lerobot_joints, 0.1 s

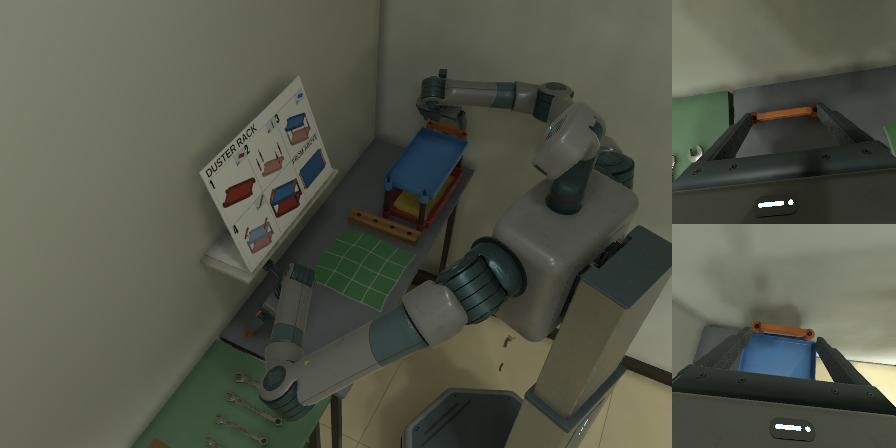R joints 74 44 -78 88 45 -104 109, 713 -452 225, 20 -56 -81, -94 -33 0, 121. L joints 34 54 -56 109 27 -75 73, 616 394 34, 48 18 -86, 36 -93 0, 120. Torso joints 785. Base. Camera -320 914 1474, 53 -45 -72, -66 -75 -1
{"right_j1.pos": 74.4, "right_j2.pos": 44.1, "right_j3.pos": -77.8, "right_j4.pos": 88.3, "right_j5.pos": 44.7, "right_j6.pos": -104.1, "right_j7.pos": 109.0, "right_grip.pos": 94, "left_j1.pos": 33.8, "left_j2.pos": 53.9, "left_j3.pos": -56.3, "left_j4.pos": 108.6, "left_j5.pos": 27.2, "left_j6.pos": -74.5, "left_j7.pos": 72.5, "left_grip.pos": 94, "t1.pos": 785.1, "forward.pos": 0.0, "left.pos": 0.0, "turn_left.pos": 0.0}

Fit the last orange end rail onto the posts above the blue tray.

{"right_j1.pos": 74.4, "right_j2.pos": 44.1, "right_j3.pos": -77.8, "right_j4.pos": 88.3, "right_j5.pos": 44.7, "right_j6.pos": -104.1, "right_j7.pos": 109.0, "right_grip.pos": 94, "left_j1.pos": 33.9, "left_j2.pos": 53.8, "left_j3.pos": -56.3, "left_j4.pos": 108.6, "left_j5.pos": 27.3, "left_j6.pos": -74.6, "left_j7.pos": 72.5, "left_grip.pos": 63, "t1.pos": 785.1, "forward.pos": 0.0, "left.pos": 0.0, "turn_left.pos": 0.0}
